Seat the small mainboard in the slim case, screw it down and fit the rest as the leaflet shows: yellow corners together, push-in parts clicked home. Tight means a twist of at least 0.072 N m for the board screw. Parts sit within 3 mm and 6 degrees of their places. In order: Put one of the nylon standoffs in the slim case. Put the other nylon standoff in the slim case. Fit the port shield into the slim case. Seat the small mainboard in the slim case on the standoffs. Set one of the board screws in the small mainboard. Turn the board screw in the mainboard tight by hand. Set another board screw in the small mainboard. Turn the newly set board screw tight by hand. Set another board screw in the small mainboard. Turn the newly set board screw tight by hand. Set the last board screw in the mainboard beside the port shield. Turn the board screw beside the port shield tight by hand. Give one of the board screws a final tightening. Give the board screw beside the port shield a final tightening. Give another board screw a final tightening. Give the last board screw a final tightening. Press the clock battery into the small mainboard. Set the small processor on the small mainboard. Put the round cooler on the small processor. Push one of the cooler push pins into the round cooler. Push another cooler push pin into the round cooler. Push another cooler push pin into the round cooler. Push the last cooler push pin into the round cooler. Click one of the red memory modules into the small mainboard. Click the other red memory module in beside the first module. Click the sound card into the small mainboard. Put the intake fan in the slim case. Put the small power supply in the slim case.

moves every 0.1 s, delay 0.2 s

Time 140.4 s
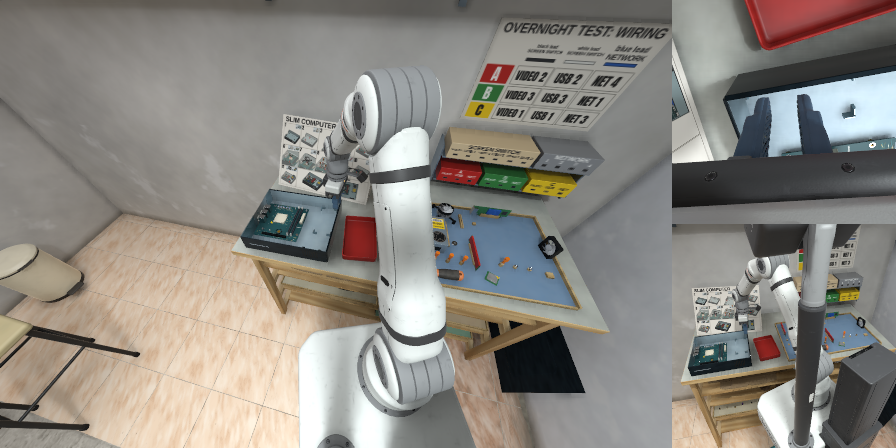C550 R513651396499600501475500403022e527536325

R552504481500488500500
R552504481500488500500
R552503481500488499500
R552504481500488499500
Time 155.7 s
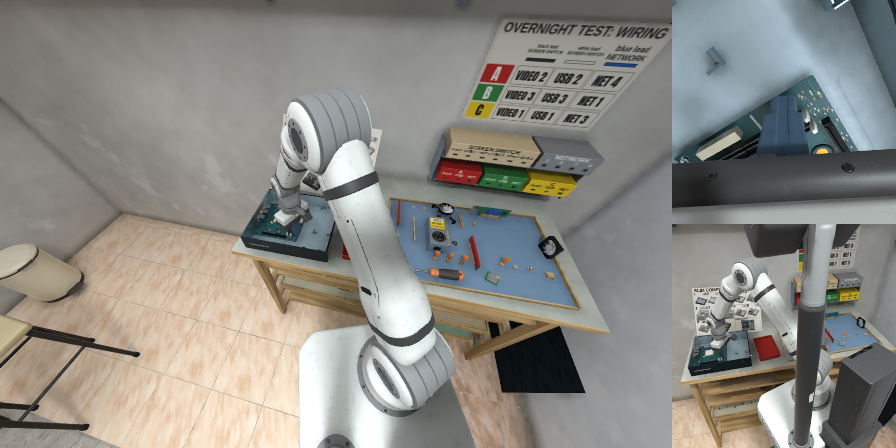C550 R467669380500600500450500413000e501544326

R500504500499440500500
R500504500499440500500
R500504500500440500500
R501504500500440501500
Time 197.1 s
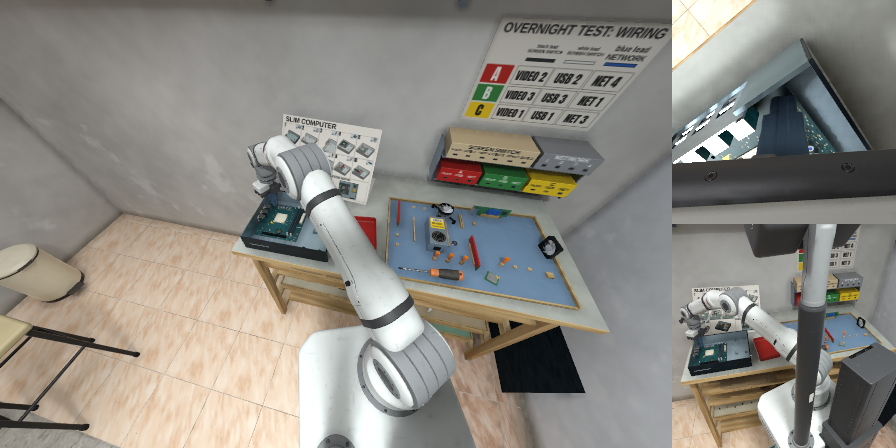C550 R440669418500600500569500572000e487576346

R500508500500551499500
R500508500500553499500
R500508501500554500500
R500508501500554500500
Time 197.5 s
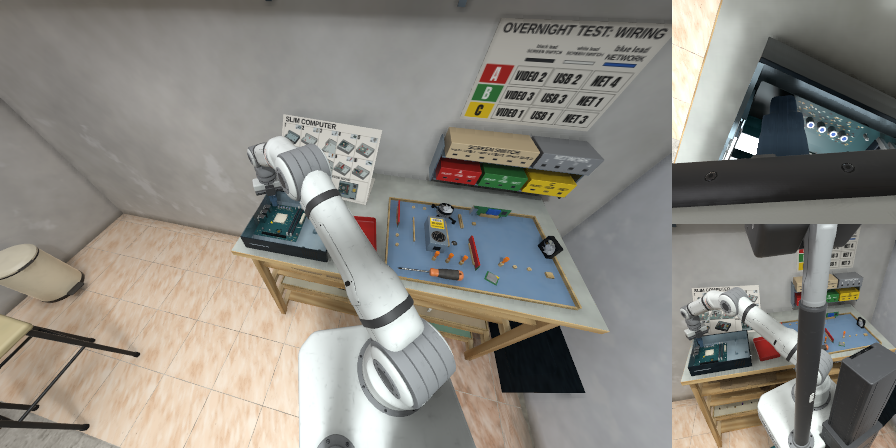C550 R440669418500600500599500512000e487577346

R500508501500553500500
R500508501500553500500
R501508501501554500500
R501508501501554500500
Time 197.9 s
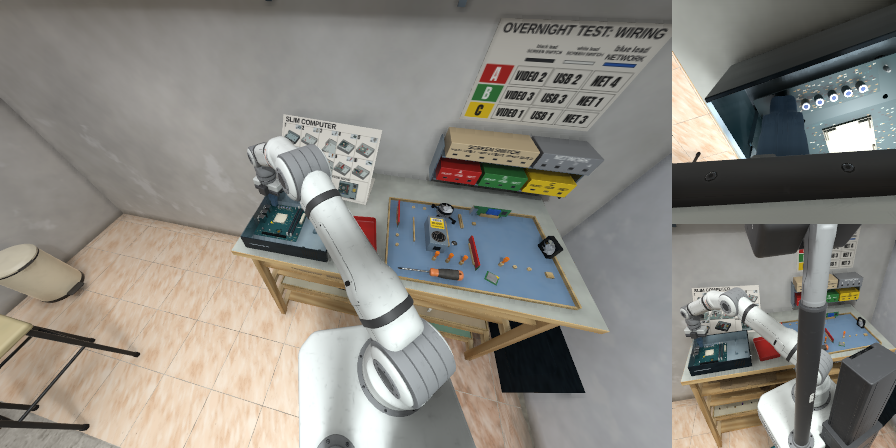C550 R440669418500600500579500438000e487577346

R501508501500553500500
R501508501500553500500
R501508501500554499500
R501508501500554499500
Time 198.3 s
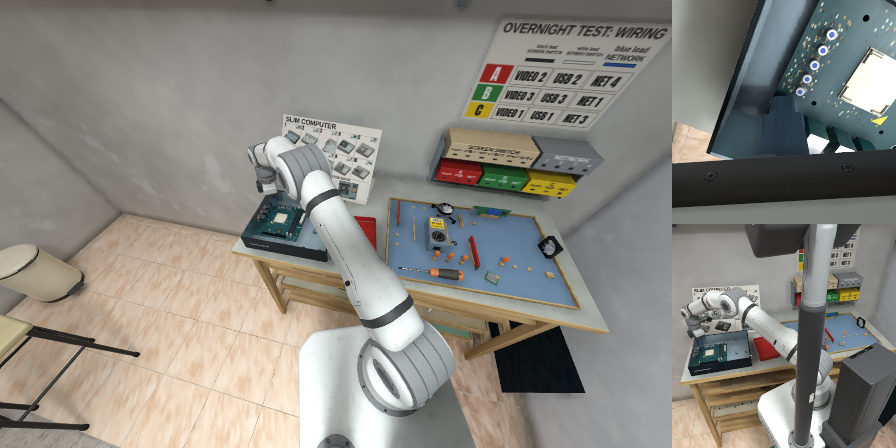C550 R440669418499600500512500401000e487576346

R501508501500553499500
R501508501500550499500
R501508501501532500500
R501508501501512500500
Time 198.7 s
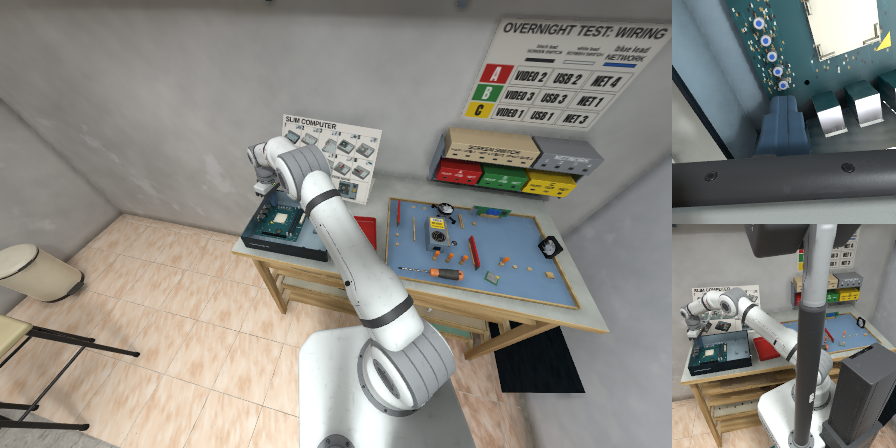C550 R440669418500600500434500425000e487577346

hold
hold
R501504501
R501501501500496499500
R501501500500475500500
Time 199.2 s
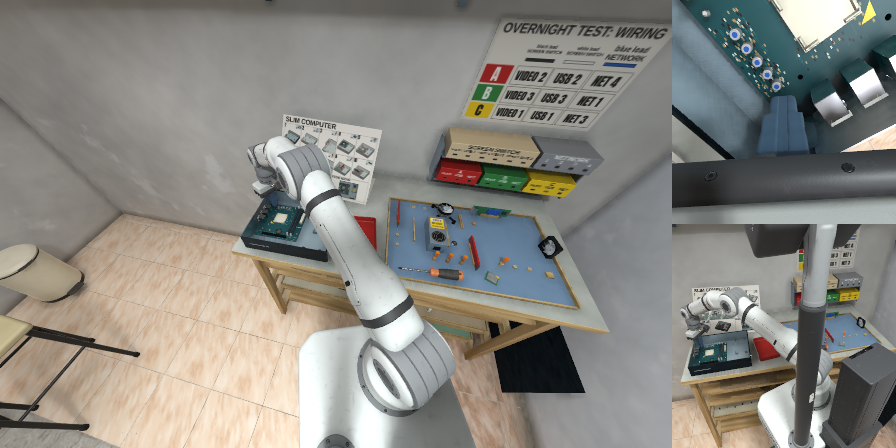C550 R440669418500600500431500428000e487576346

R500501499500453500500
R500503500500442500500
R500504500499440500500
R500504500499440500500
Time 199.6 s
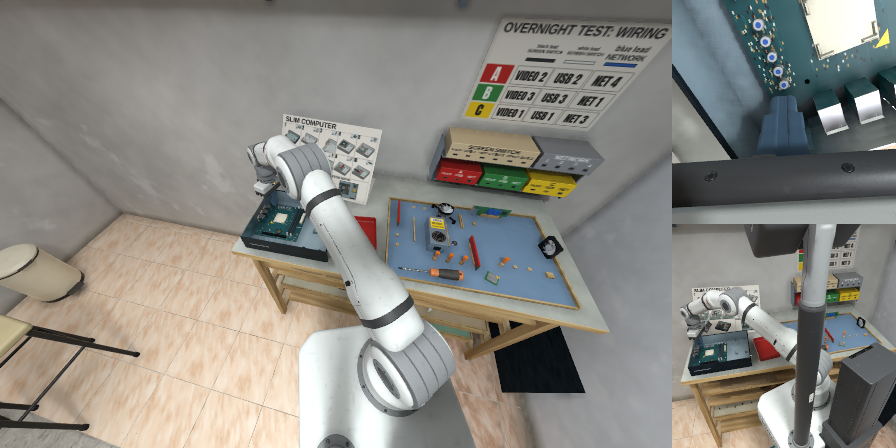C550 R440669418500600500482500402000e487576346

R500503500500440501500
R500504500500440501500
R500504500500440500500
R500504500500440500500
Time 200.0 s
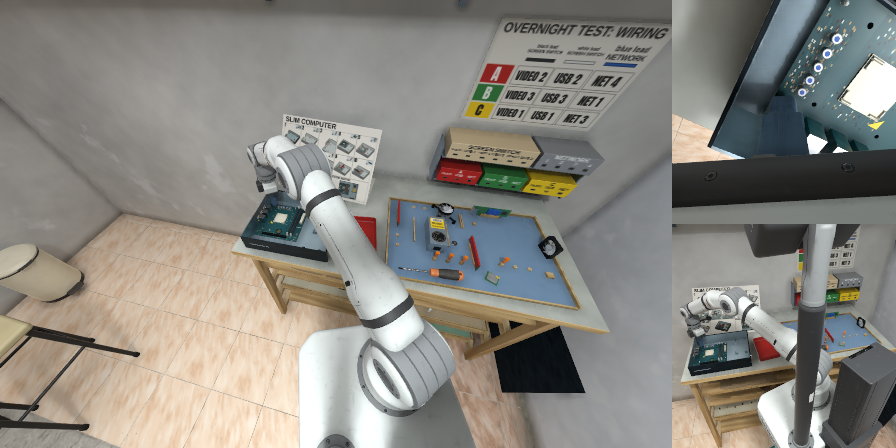C550 R440669418500600500557500418000e487576346

R500504500499440500500
R501503500499440500500
R500504500500440500500
R500503499500440500500
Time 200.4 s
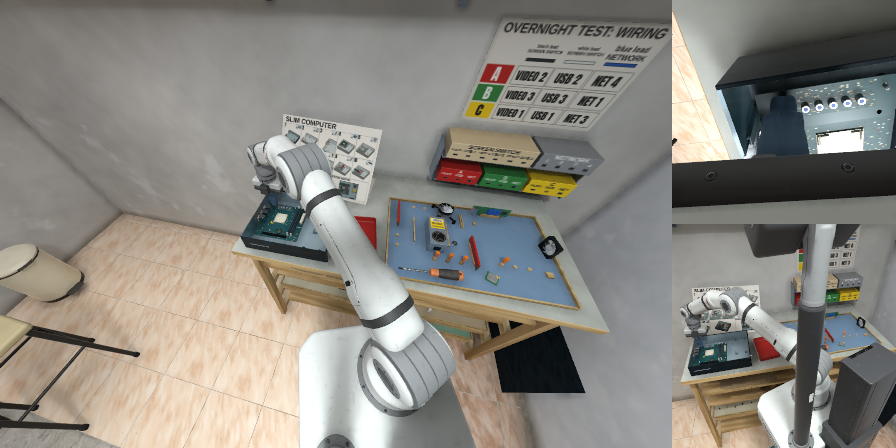C550 R440669418500600500600500493000e487576346

R500504499500440500500
R500504500500440500500
R500504500500440500500
R500503500499440500500
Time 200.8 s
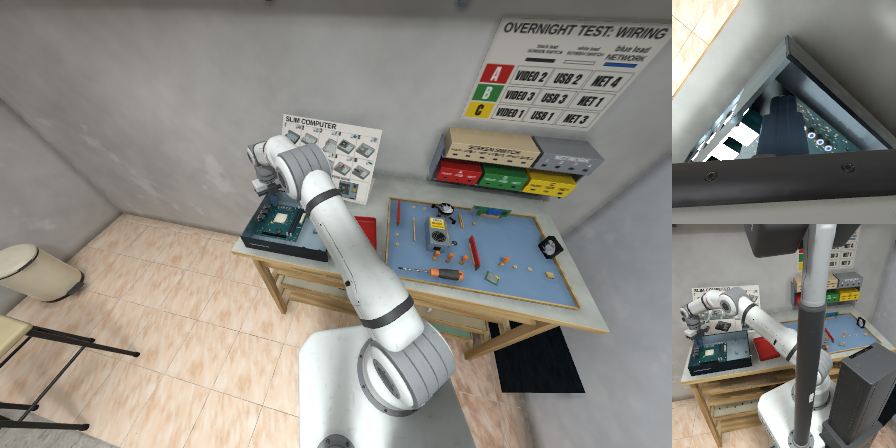C550 R440669418500600500568500574000e487576346

R500504500499440500500
R500504500500440501500
R500504499500440501500
R501503500500440500500
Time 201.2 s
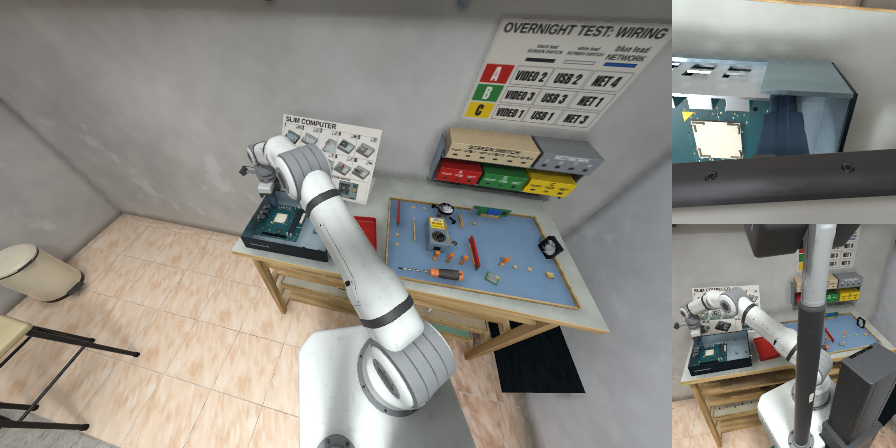C550 R440669418500600500485500599000e487576346

R500504500500440500500
R500504500500440500500
R500503500500440500500
R500503500500440500500
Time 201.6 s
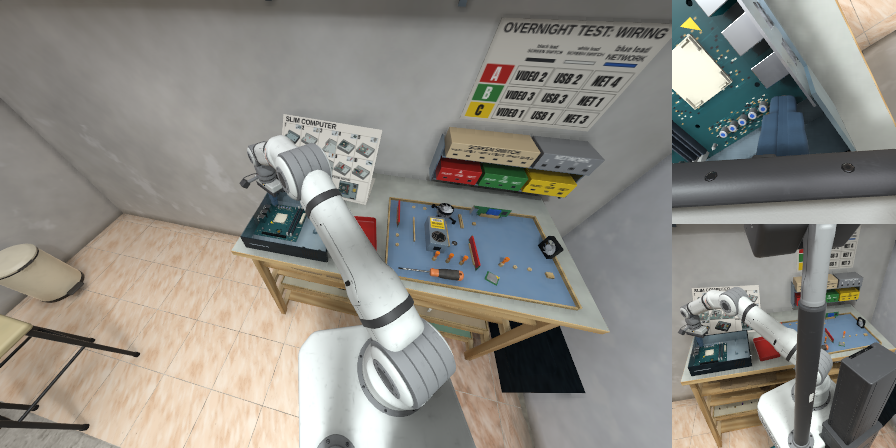C550 R440669418500600500413500550000e487576346

R500505500500444500500
R500508499500465501500
R500510499500491500500
R500509500500523500500
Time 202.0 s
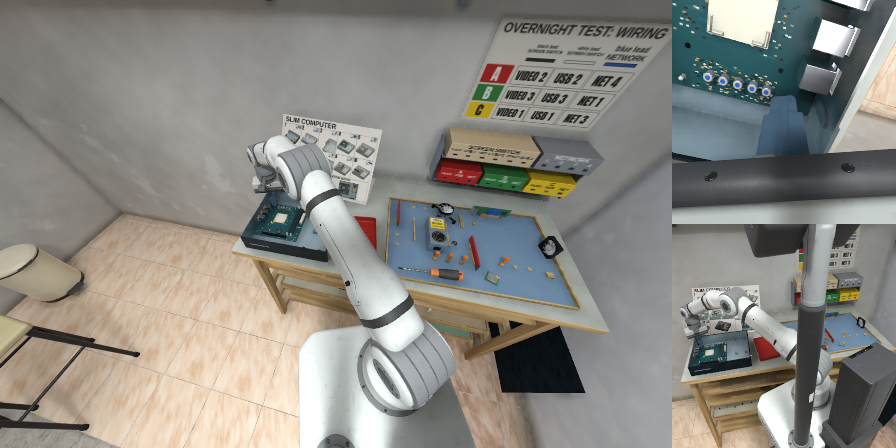C550 R440669418500600500405500470000e487576346

R500508500500548500500
R500508500500559500500
R500508500500561500500
R500508500500561500500
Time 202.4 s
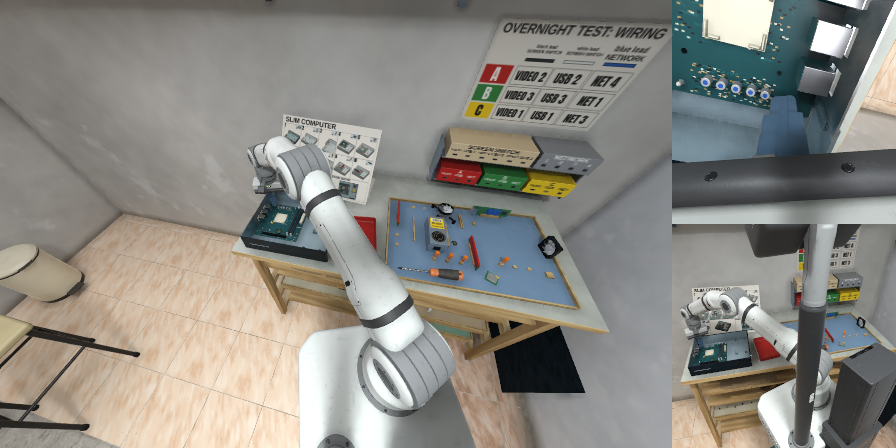C550 R440670418500600501402500522000e487576346

R500508501500561500500
R500508501500561500500
R500508501500562500500
R501508501500562499500
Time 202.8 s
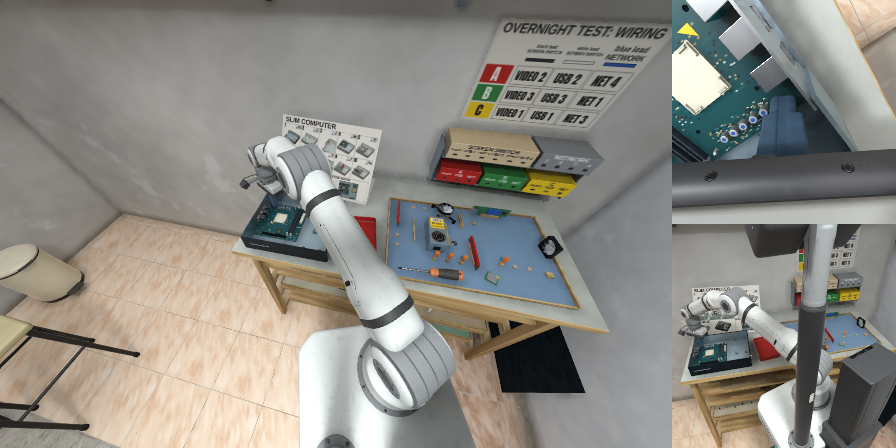C550 R440670418500600500455499590000e487576346

R501508501500561499500
R501508501500561500500
R501508501500562500500
R501508501500562499500
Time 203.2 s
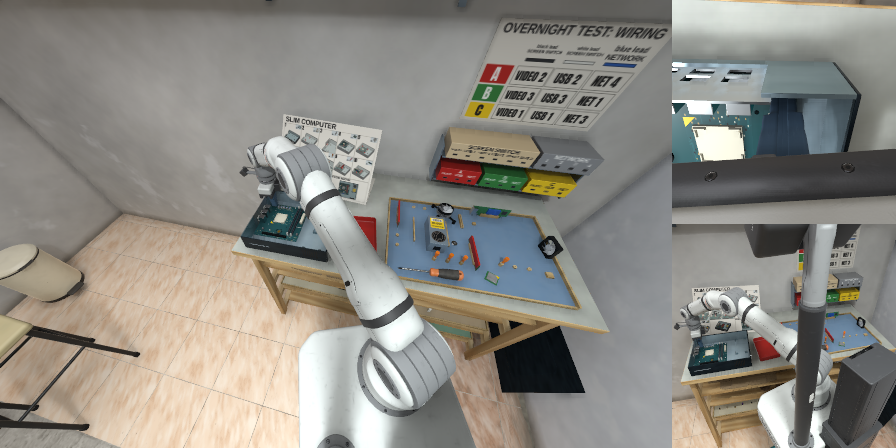C550 R440670418500600500532500595000e487576346

R501508501500561499500
R501508501500561500500
R501508501500561500500
R501508501500561499500
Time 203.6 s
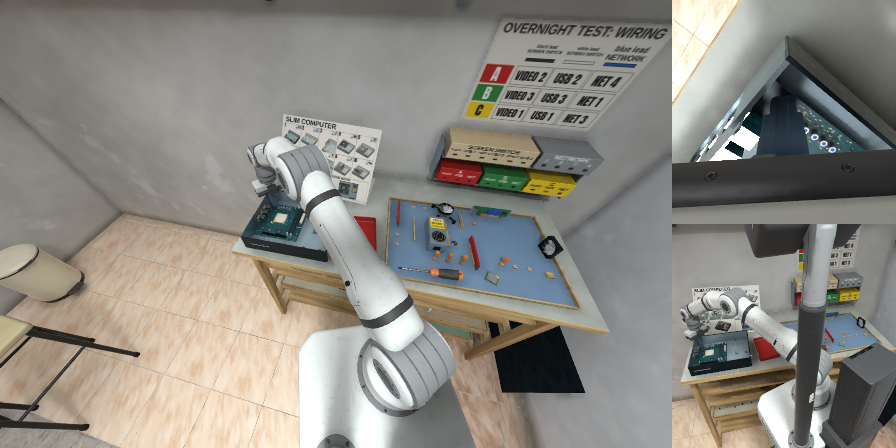C550 R440670418500600500594500534000e487577346

R501508501500562499500
R501508501501562499500
R501508500501561500500
R501508500500561500500
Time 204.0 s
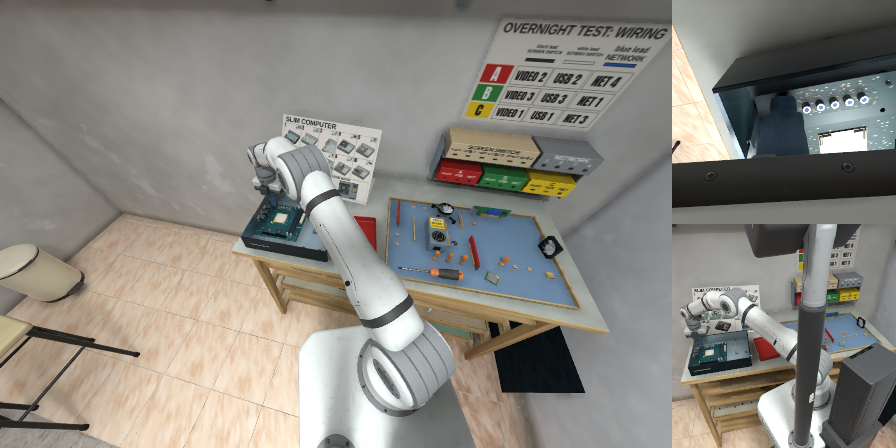C550 R440670418500600500579500438000e487577346

R501508500500561500500
R501508500500562499500
R501508500500562499500
R501508500500561500500
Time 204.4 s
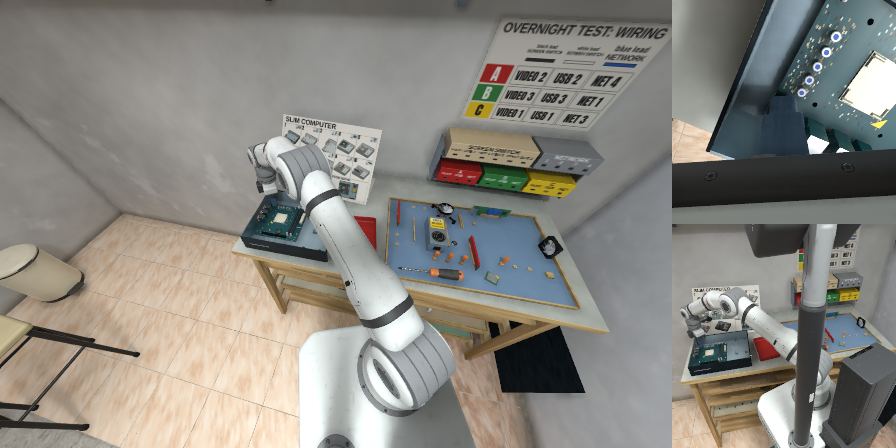C550 R440670418500600501513501401000e487577346

R501508500500557500500
R501508500500537500500
hold
hold
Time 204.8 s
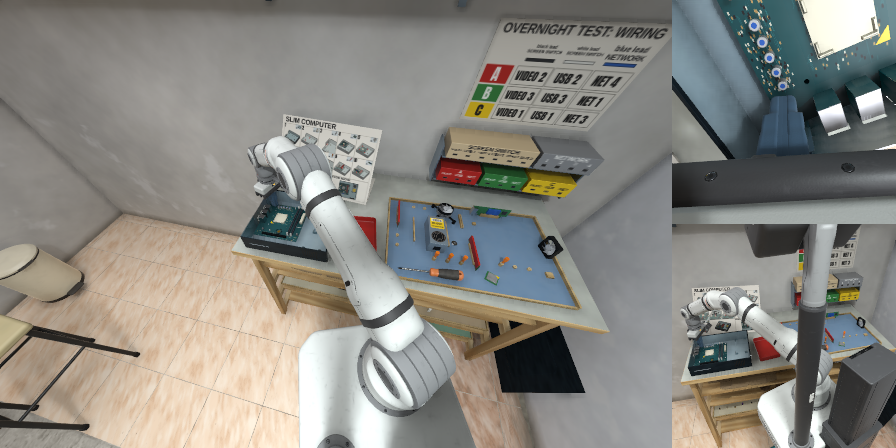C550 R440670418499600500433500426000e487576346

hold
R501504500
R501501500500497499500
R500501500500476499500
R500502500500453500500
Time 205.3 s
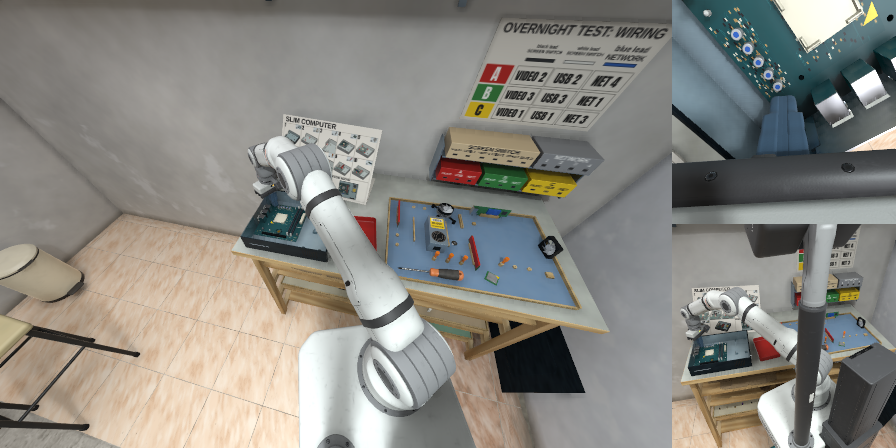C550 R440670418500600500432500427000e487576346

R500504500499442500500
R500503500499440500500
R500503500500440501500
R500503500500440501500
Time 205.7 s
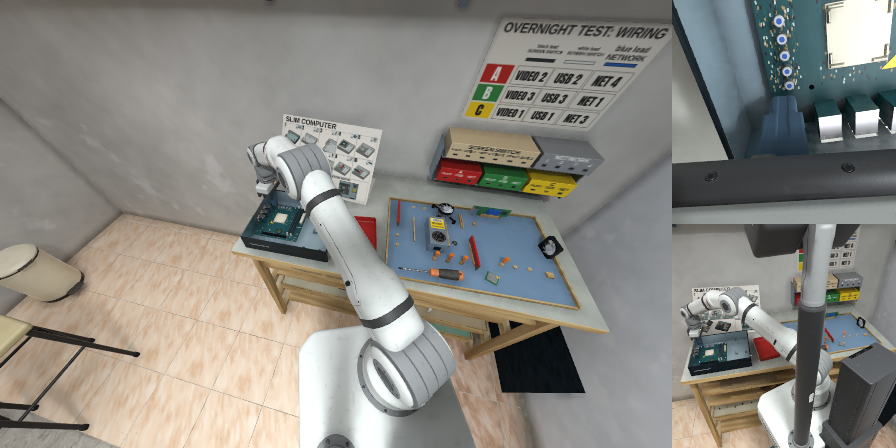C550 R440669418500600500494500400000e487576346

R500504500500440500500
R500505500500440500500
R500504499499440500500
R501503500499440500500
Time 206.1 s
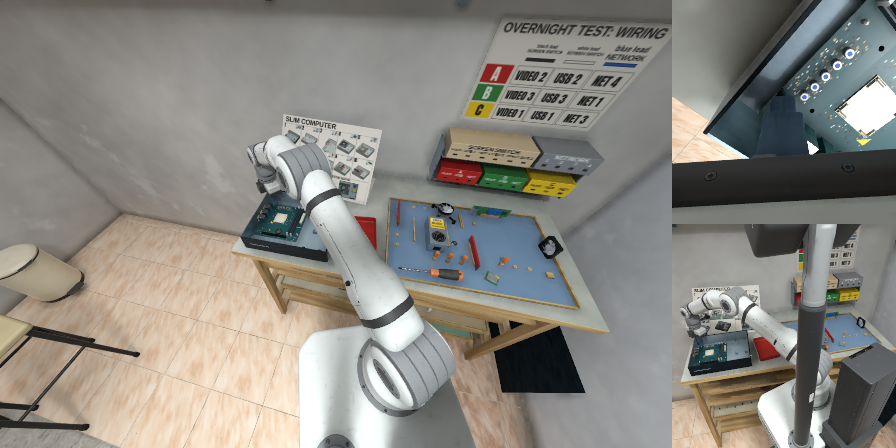C550 R440669418500600501581500441000e487576346

R500504500500440500500
R500504500500440500500
R500503499500440500500
R500504500500440500500
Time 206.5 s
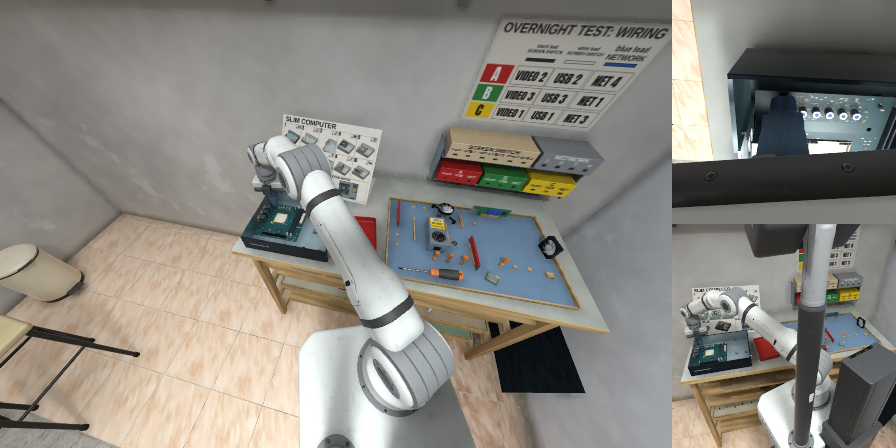C550 R440669418500600500599500516000e487576346

R500504500500440500500
R500504500499440500500
R500503500499440500500
R500504500500440500500
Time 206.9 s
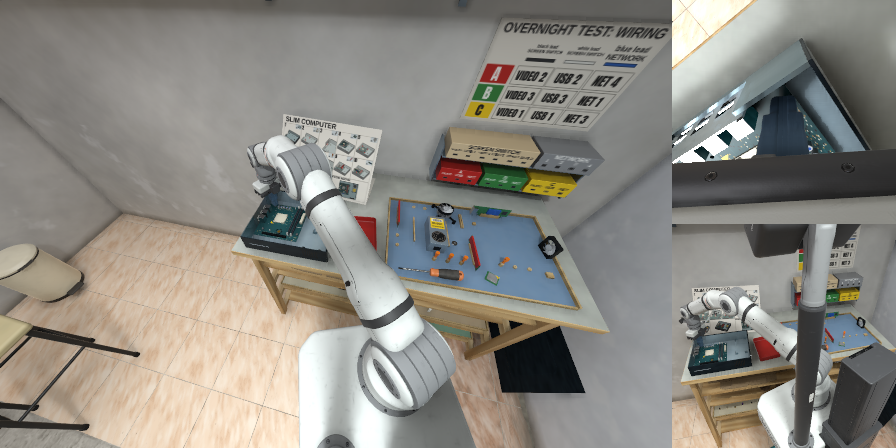C550 R440669418500600500550500587000e487576346

R500504500500440500500
R500503499500440500500
R500504500500440501500
R500504500500440501500
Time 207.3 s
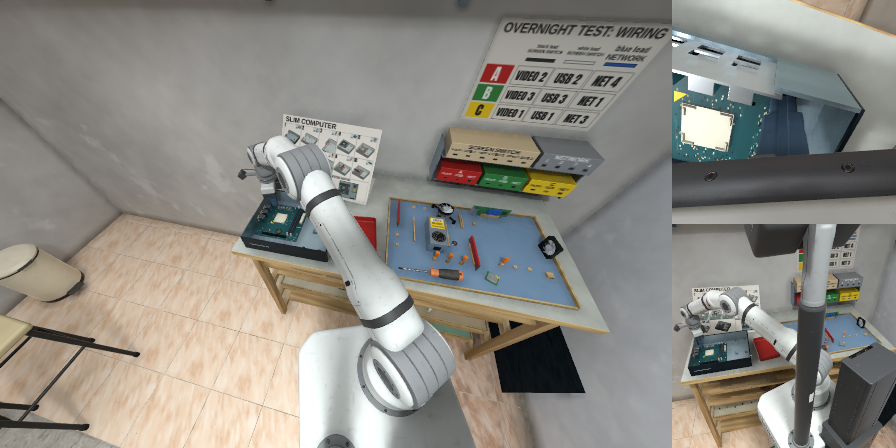C550 R440669418500600500453500588000e487576346

R500504500500440500500
R500503500500440500500
R500503499500440500500
R501504500500444500500
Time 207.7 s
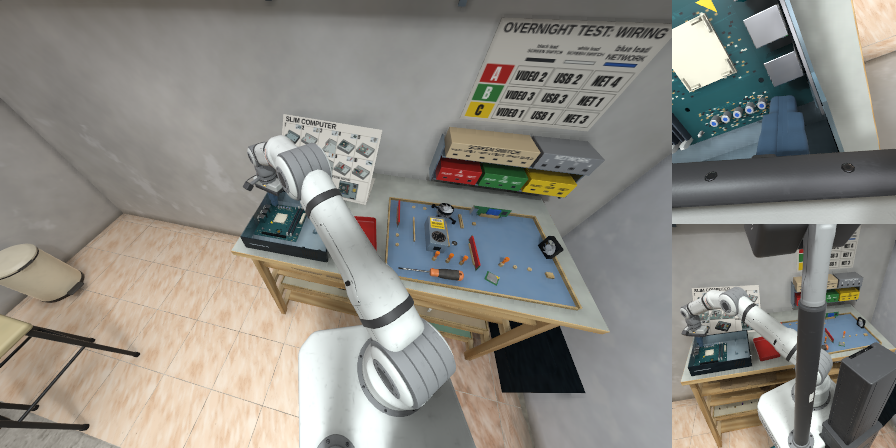C550 R440669418500600500404500529000e487576346

R500508500500465500500
R500511500500491500500
R500509500500523500500
R500508500500548500500
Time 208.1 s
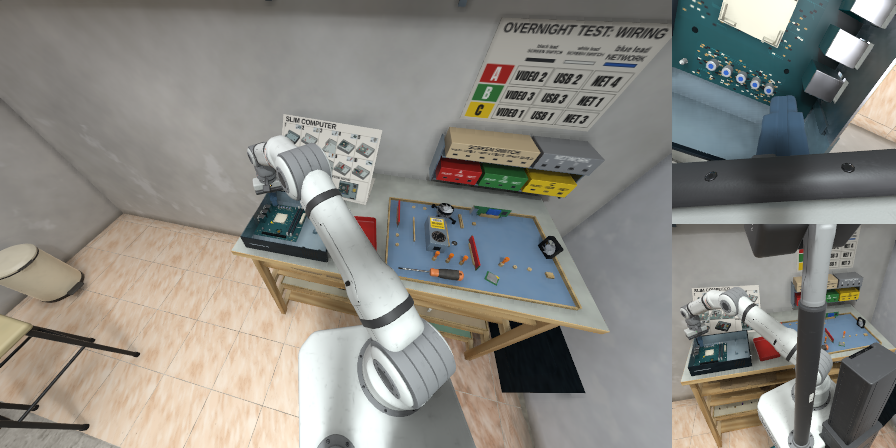C550 R440670418500600500406500466000e487576346

R500508500500559500500
R500508500500561500500
R500508500500561500500
R500508500500561500500
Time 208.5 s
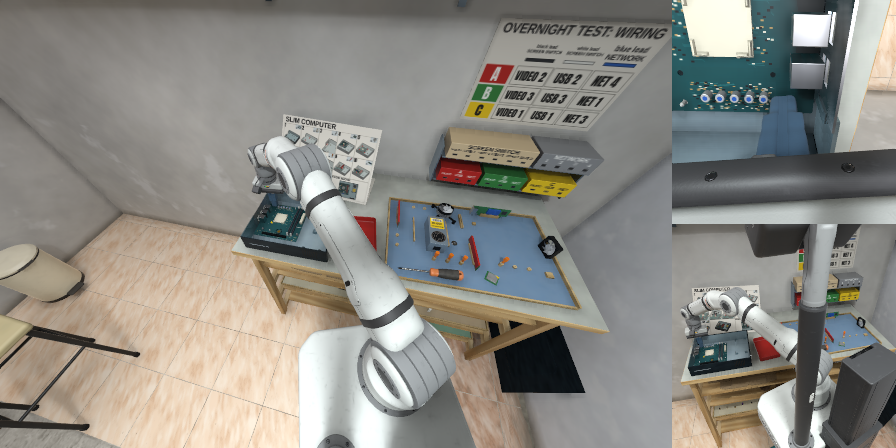C550 R440670418500600501405500532000e487576346

R500508501500562500500
R500508501500562499500
R500508501500561499500
R500508501500561500500
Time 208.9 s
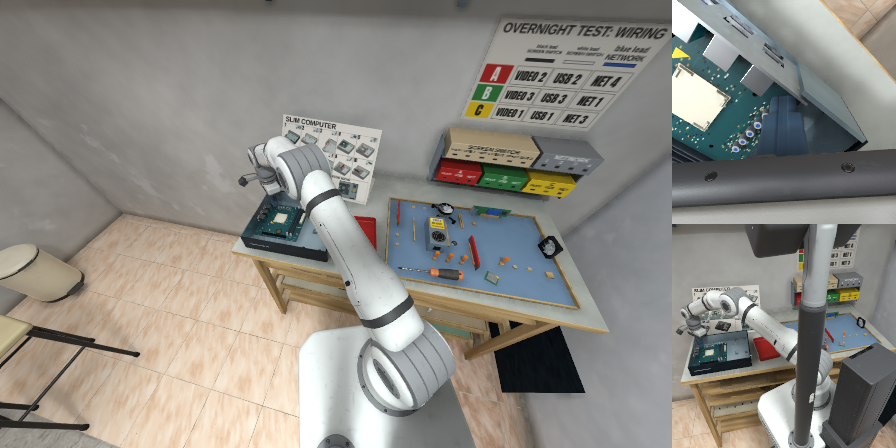C550 R440670418500600500477500597000e487577346

R500508501500561500500
R501508501500561500500
R501508501500562499500
R501508501500562499500
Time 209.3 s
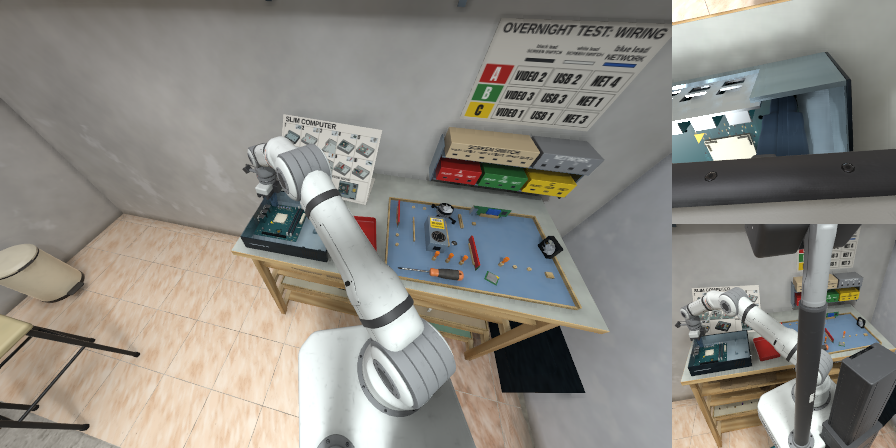C550 R440670418500600500552500585000e487577346

R501508501500561499500
R501508501501561499500
R502508501501561499500
R502508501500561500500
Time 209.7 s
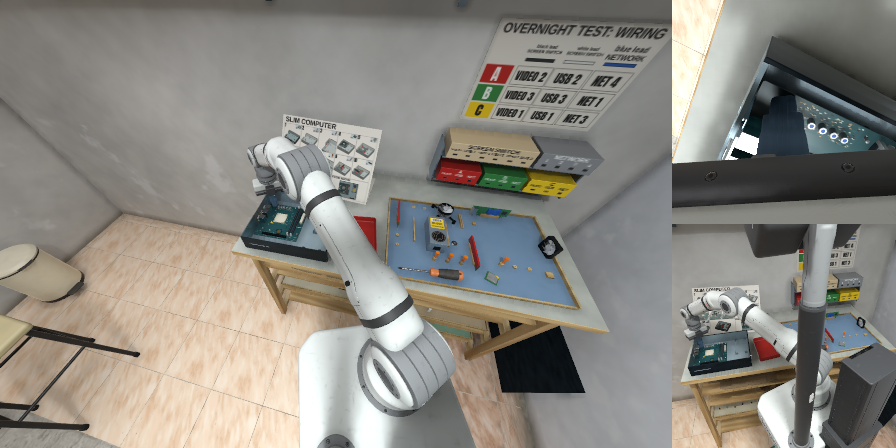C550 R439670418500600500599500512000e487577346

R502508501500562500500
R502508501500562499500
R502508500500561499500
R502508500500561500500
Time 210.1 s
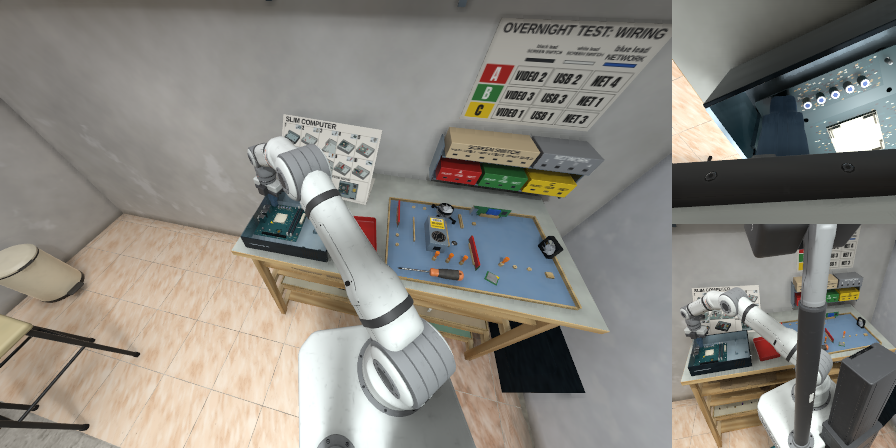C550 R440670418500600500563500422000e487577346

R502508500500561500500
R501508500500562499500
R501508500500562499500
R501508500500557499500
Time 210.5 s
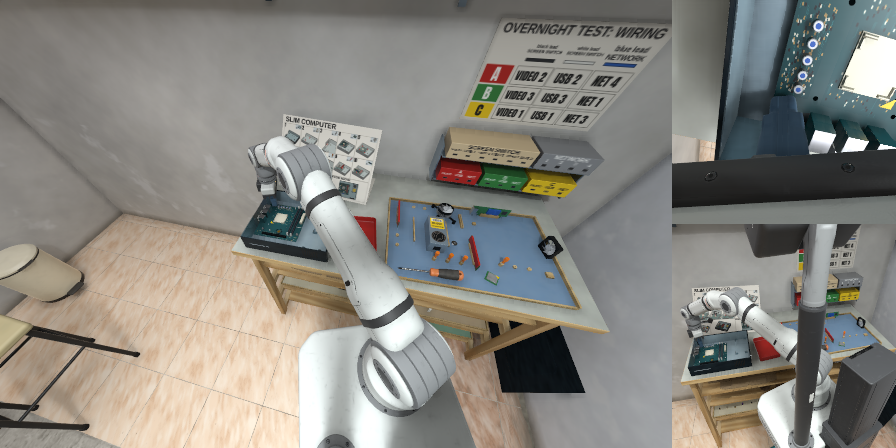C550 R440670418499600500490500400000e487577346

R501507500500536499500
R501507500500514500500
hold
hold
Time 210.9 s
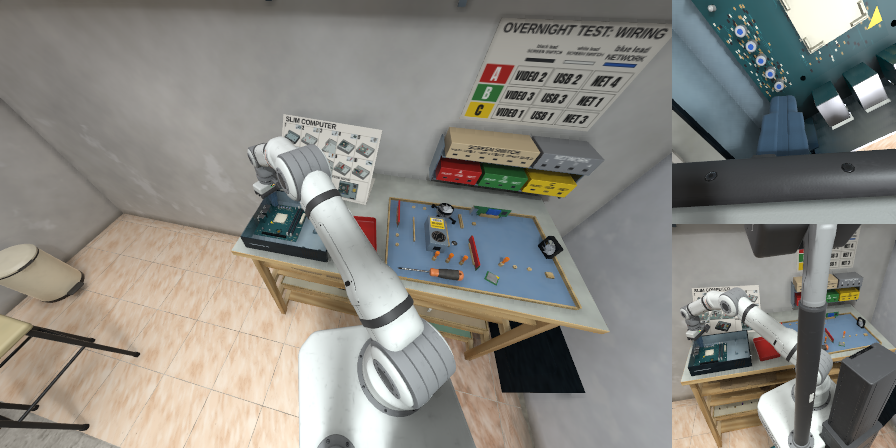C550 R440670418500600500432500427000e487577346

R501504500
R501501500500497499500
R501501500500476499500
R500501499500453500500
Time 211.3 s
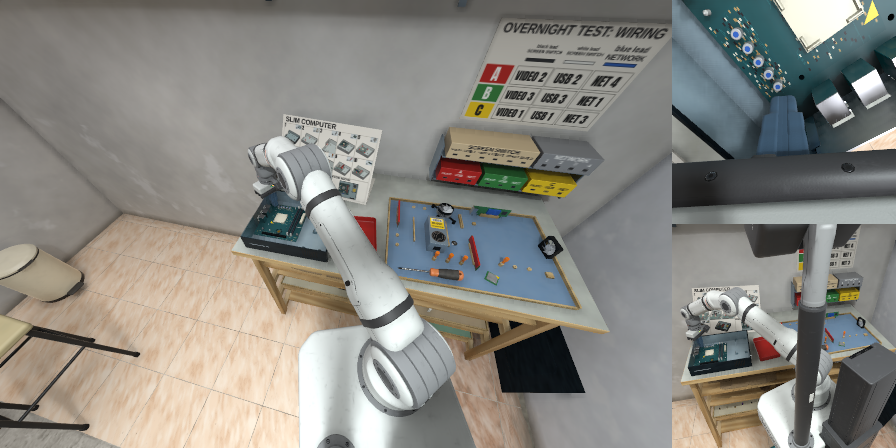C550 R440670418500600500432500427000e487576346

R500503500499442500500
R500504500499440500500
R500505500500440500500
R500503500500440501500
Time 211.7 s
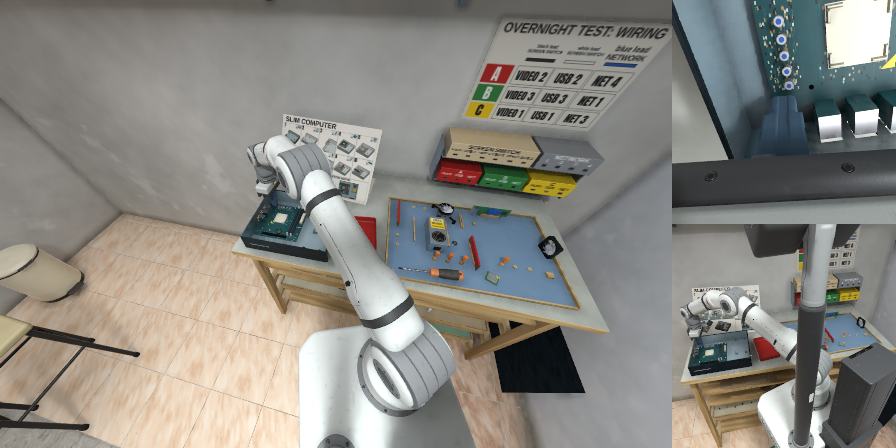C550 R440669418500600500493500400000e487576346

R500503500499440501500
R500504500499440500500
R500504500500440500500
R500503499500440500500
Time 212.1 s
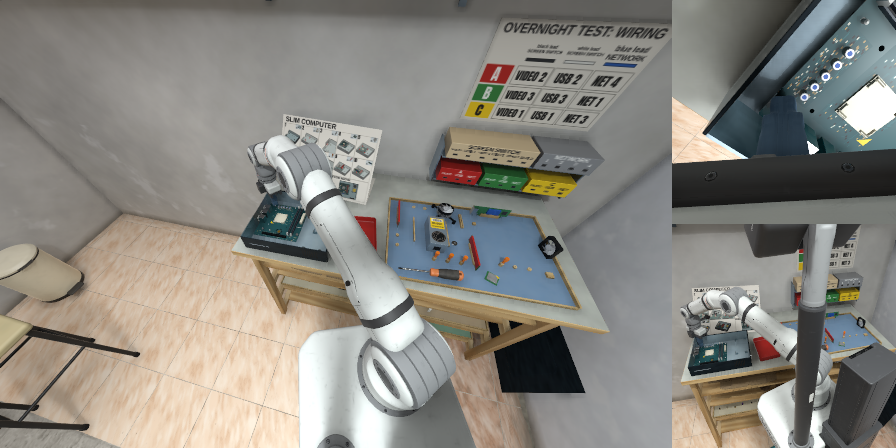C550 R440669418500600500574500432000e487576346

R500503499500440500500
R500504500500440500500
R500504500499440500500
R500504500499440500500
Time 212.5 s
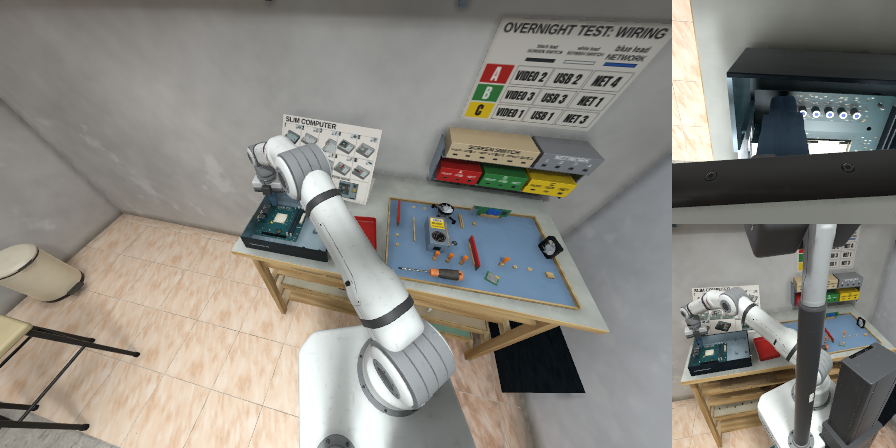C550 R440669418500600500599500515000e487576346

R500504500500440500500
R500504500500440501500
R500504500500440500500
R500504500500440500500
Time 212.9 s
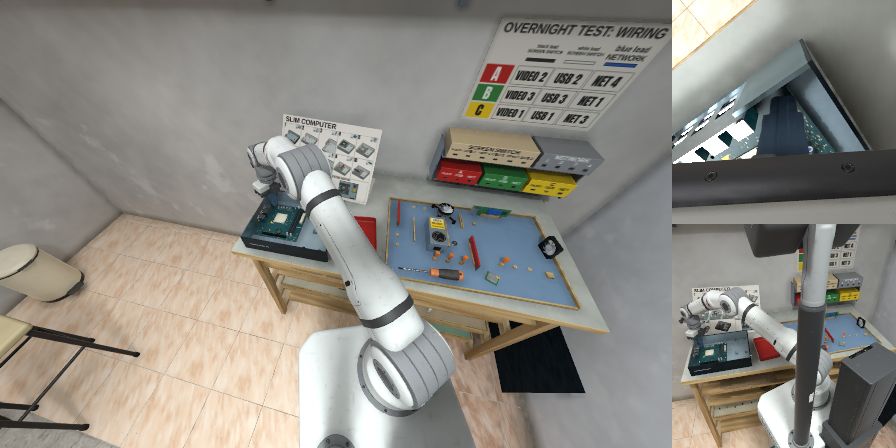C550 R440669418500600500550500587000e487576346

R500504499500440500500
R500503500500440500500
R500503500500440500500
R500504500499440500500
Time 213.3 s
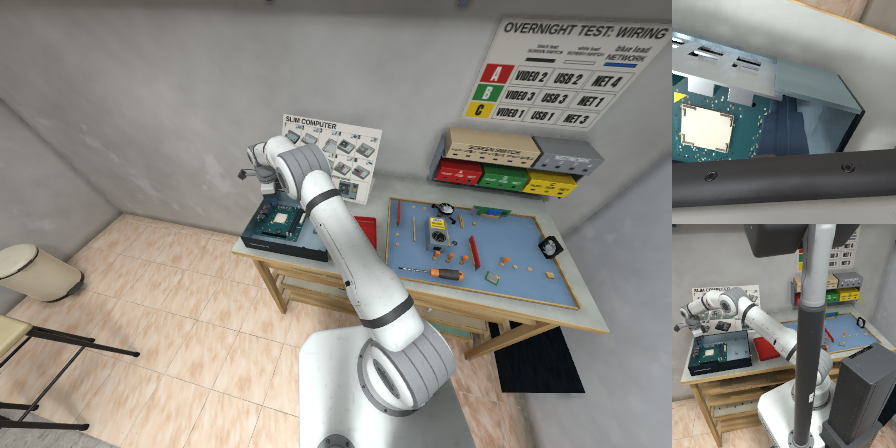C550 R440669418500600500463500593000e487576346

R500504500499440500500
R500504500500440501500
R500504499500440501500
R501504499500444500500
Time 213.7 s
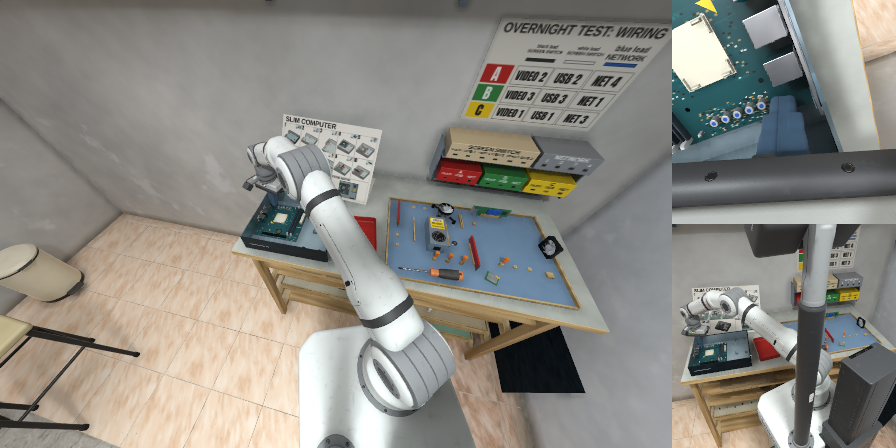C550 R440669418500600500402500518000e487576346

R500507500500465500500
R500510500500491500500
R500509500500523500500
R500508500500547500500
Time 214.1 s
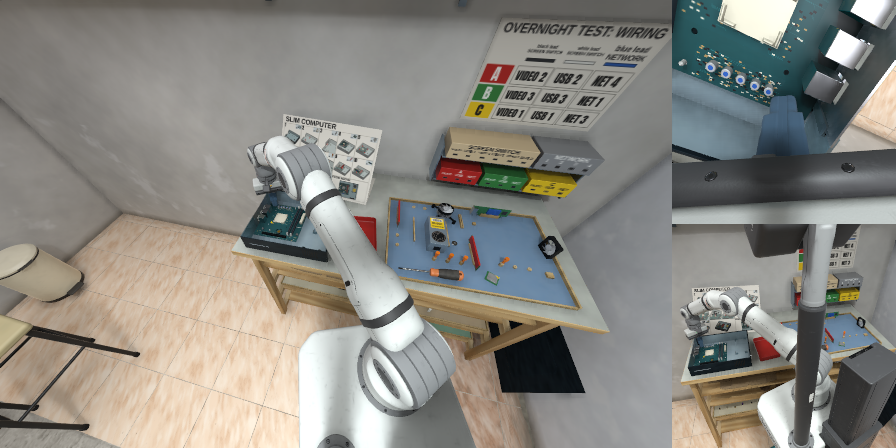C550 R440670418500600500406500466000e487577346

R500508500500559500500
R500508500500561500500
R500508500500561499500
R500508501500562499500
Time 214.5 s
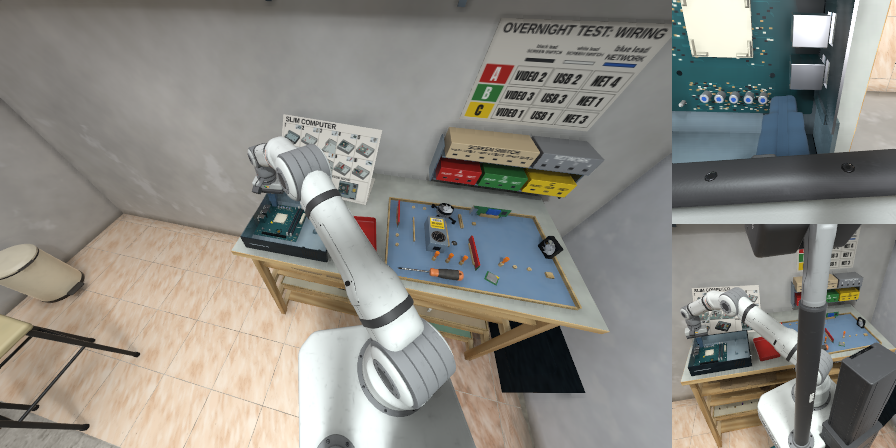C550 R440670418500600500409499542000e487577346

R500508501500562500500
R500508501500561500500
R500508501500561500500
R501508501500561499500
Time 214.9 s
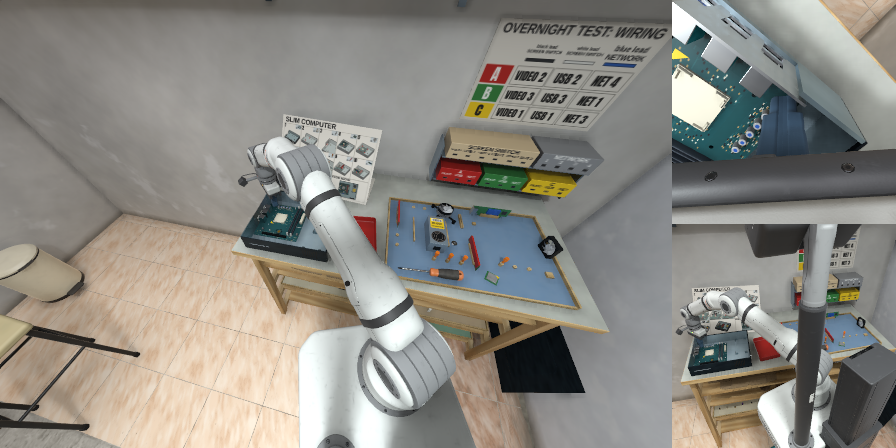C550 R440670418500600500477500597000e487577346

R501508501500561499500
R501508501501562499500
R501508501501562500500
R501508501500561500500
